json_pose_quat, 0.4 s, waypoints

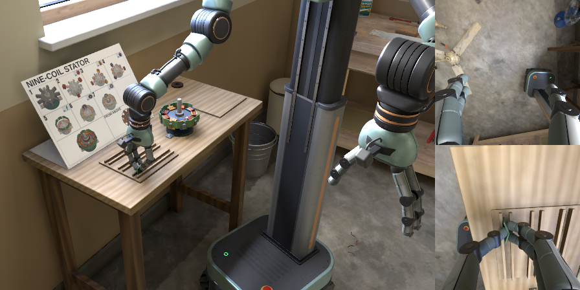R 482 -177 40, 2 -7 -100, 28 -96 7, 0, tips 0 -8 145, 12 7 147, -12 8 147. L 465 547 375, 0 0 -100, 0 -100 0, 126, tips 0 75 145, 12 -74 147, -12 -74 147. Base. Camera 1031 795 835, -56 -63 -54, -76 65 4
{"right": {"position": [0.482, -0.177, 0.040], "rotation": [0.034, 0.989, 0.143, 0.005], "gripper": 0.000, "thumb": [0.000, -0.008, 0.145], "index": [0.012, 0.007, 0.147], "middle": [-0.012, 0.008, 0.147]}, "left": {"position": [0.465, 0.547, 0.375], "rotation": [0.001, 1.000, 0.000, -0.001], "gripper": 0.126, "thumb": [0.000, 0.075, 0.145], "index": [0.012, -0.074, 0.147], "middle": [-0.012, -0.074, 0.147]}, "base": [0.000, 0.000, 0.000]}

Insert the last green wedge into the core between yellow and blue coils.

{"right": {"position": [0.481, -0.177, 0.049], "thumb": [0.000, 0.006, 0.138], "index": [0.012, -0.004, 0.142], "middle": [-0.012, -0.003, 0.142]}, "left": {"position": [0.464, 0.547, 0.375]}}
